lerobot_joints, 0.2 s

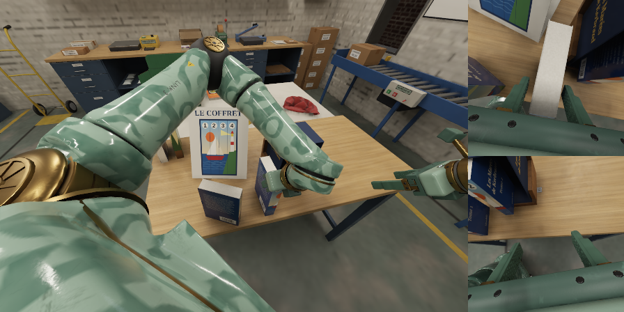R joints 88 36 -87 85 -104 66 -34, 582 -100 221, 27 50 -82, 88 -47 1, 80. L joints 107 20 -118 118 -140 109 118, 409 147 167, 29 41 -87, 81 -59 -1, 54. Torso joints 404. Base. Head 41 46. Camera 106 52 582, 53 46 -71, 65 -76 0
{"right_j1.pos": 88.3, "right_j2.pos": 36.1, "right_j3.pos": -86.7, "right_j4.pos": 85.3, "right_j5.pos": -103.9, "right_j6.pos": 65.5, "right_j7.pos": -33.8, "right_grip.pos": 73, "left_j1.pos": 107.1, "left_j2.pos": 19.5, "left_j3.pos": -118.4, "left_j4.pos": 118.3, "left_j5.pos": -139.8, "left_j6.pos": 109.2, "left_j7.pos": 117.7, "left_grip.pos": 49, "t1.pos": 403.8, "forward.pos": 0.0, "left.pos": 0.0, "turn_left.pos": 0.0, "pan.pos": 40.6, "tilt.pos": 45.6}

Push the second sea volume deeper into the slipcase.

{"right_j1.pos": 88.4, "right_j2.pos": 36.0, "right_j3.pos": -86.7, "right_j4.pos": 85.1, "right_j5.pos": -103.8, "right_j6.pos": 65.6, "right_j7.pos": -34.0, "right_grip.pos": 73, "left_j1.pos": 104.7, "left_j2.pos": 18.1, "left_j3.pos": -119.1, "left_j4.pos": 117.6, "left_j5.pos": -141.6, "left_j6.pos": 108.7, "left_j7.pos": 119.9, "left_grip.pos": 49, "t1.pos": 403.8, "forward.pos": 0.0, "left.pos": 0.2, "turn_left.pos": 0.0, "pan.pos": 40.5, "tilt.pos": 45.6}
